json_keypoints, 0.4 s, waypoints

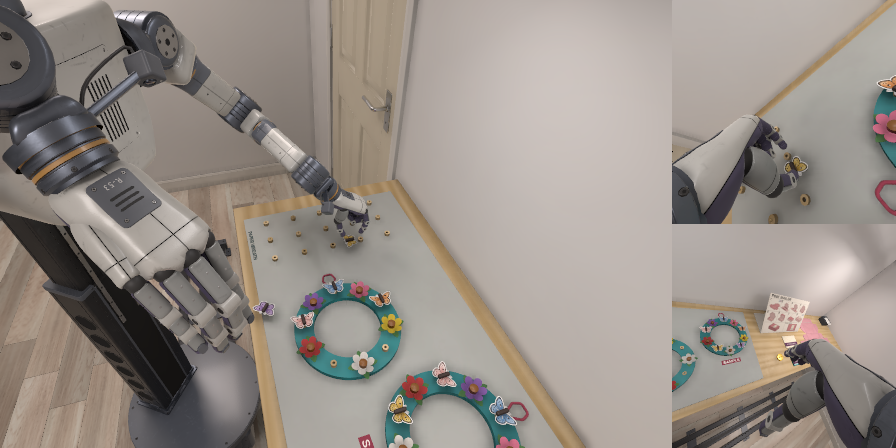R 451 -221 506, 0 0 -100, 98 -21 0, 96, tips 15 -12 123, 21 106 124, 4 106 125, -13 107 122, -28 104 102. L 466 334 83, 0 0 -100, -85 -52 0, 22, tips 15 -21 124, 15 -73 125, 6 -43 74, -10 -41 66, -22 -39 59. Base. Camera 649 -390 800, -22 70 -68, 95 30 0
{"right": {"points": [450.6, -221.1, 625.6, 393.9, -208.5, 505.7, 507.2, -233.4, 505.6], "thumb": [14.9, -12.0, 123.1], "index": [21.1, 105.7, 124.2], "middle": [3.9, 106.3, 125.3], "ring": [-12.5, 106.7, 121.6], "little": [-28.1, 104.4, 102.2]}, "left": {"points": [465.1, 334.2, 203.3, 447.6, 322.9, 83.3, 483.5, 344.7, 83.4], "thumb": [15.2, -21.0, 123.7], "index": [15.4, -72.6, 125.1], "middle": [6.4, -43.3, 74.4], "ring": [-10.1, -40.6, 65.8], "little": [-21.7, -39.0, 59.3]}, "base": [0.0, 0.0, 0.000]}

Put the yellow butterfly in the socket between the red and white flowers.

{"right": {"points": [450.5, -220.6, 625.6, 393.8, -208.1, 505.6, 507.1, -233.0, 505.5]}, "left": {"points": [455.8, 348.7, 191.1, 438.1, 335.9, 71.2, 472.0, 360.9, 71.0], "thumb": [15.3, -20.7, 123.7], "index": [15.3, -71.6, 125.1], "middle": [6.4, -43.3, 74.6], "ring": [-10.2, -40.7, 65.5], "little": [-21.2, -39.6, 58.9]}, "base": [0.1, -0.1, 0.000]}
